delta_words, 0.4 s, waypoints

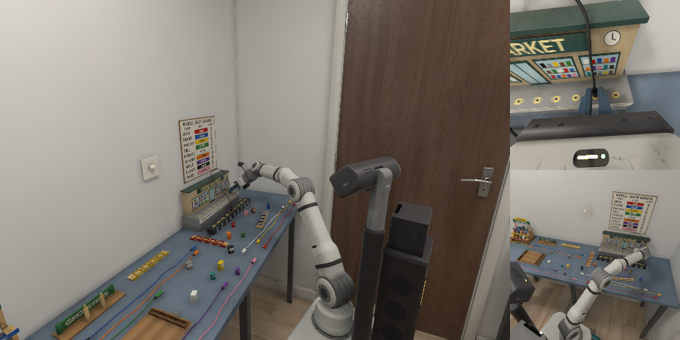R -143 519 1426, -72 63 29, 38 0 93, 11. Base. Camera 622, 0 27 96, 100 1 0

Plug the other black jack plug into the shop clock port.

R left 1 down 18 away 1 tipnear 1 tipright 1 close 10 B500500500
